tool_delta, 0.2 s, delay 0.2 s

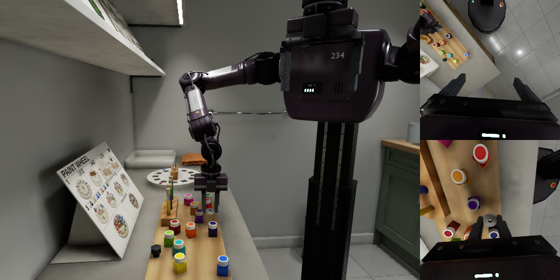R 4 395 832, 0 100 -1, 100 1 5, 30. L 199 -15 493, 0 100 0, 78 0 -63, 110. Base. Camera 470, 0 18 98, 100 -1 0

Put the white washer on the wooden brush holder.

R594470473499501501470 L501499499 B500500500
